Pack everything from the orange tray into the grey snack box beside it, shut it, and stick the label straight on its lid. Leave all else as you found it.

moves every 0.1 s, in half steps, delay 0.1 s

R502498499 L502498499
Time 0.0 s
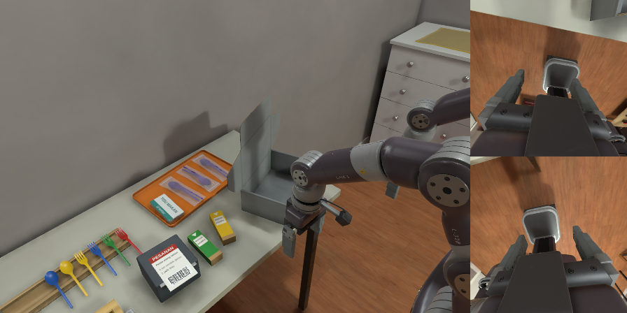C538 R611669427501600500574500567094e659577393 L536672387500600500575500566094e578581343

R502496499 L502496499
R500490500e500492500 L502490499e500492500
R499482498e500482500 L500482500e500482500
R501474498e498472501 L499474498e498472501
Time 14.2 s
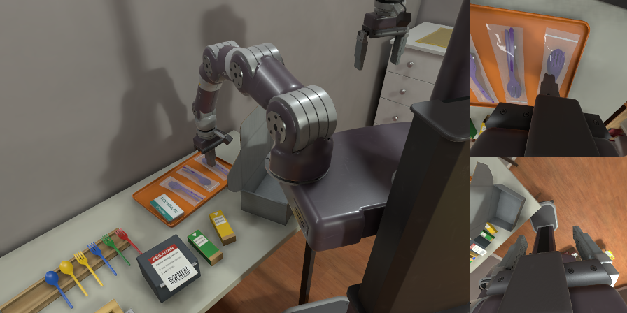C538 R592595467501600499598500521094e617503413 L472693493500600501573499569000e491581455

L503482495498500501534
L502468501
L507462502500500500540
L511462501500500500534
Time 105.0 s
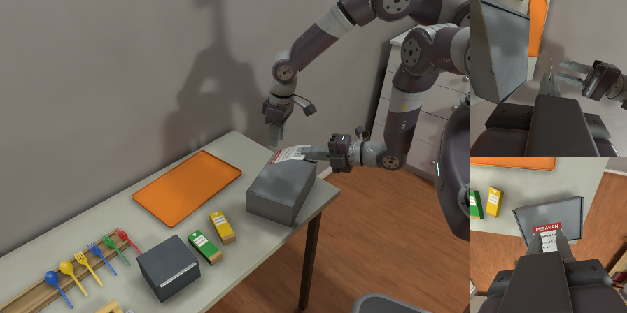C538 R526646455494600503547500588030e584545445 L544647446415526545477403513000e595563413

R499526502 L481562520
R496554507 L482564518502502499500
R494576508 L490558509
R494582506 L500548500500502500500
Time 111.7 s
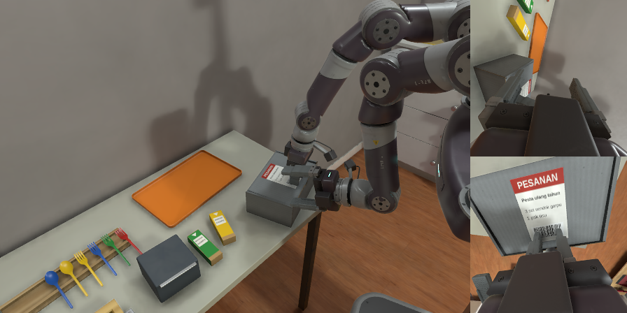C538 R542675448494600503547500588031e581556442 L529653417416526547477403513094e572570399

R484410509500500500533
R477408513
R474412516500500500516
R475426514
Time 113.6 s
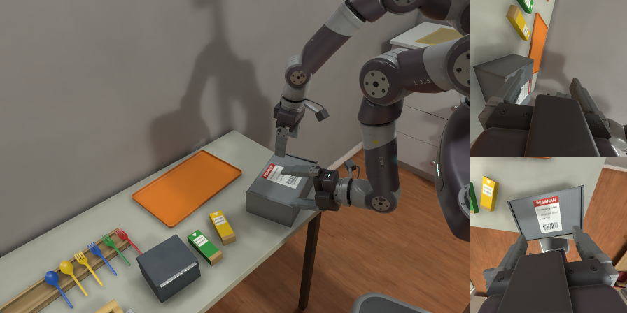C538 R534647452493600503547500588093e587541443 L529653417416526547477403513094e572570399

hold
hold
hold
hold
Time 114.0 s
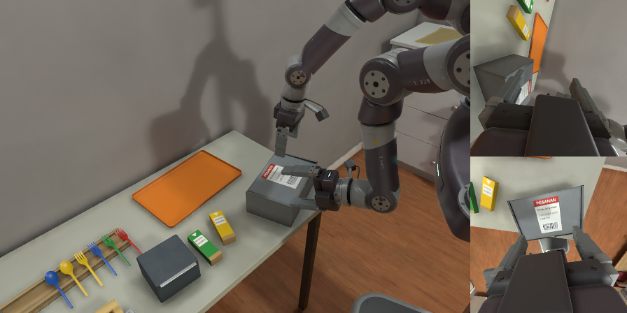C538 R534647452493600503547500588093e587541443 L529653417416526547477403513094e572570399

done
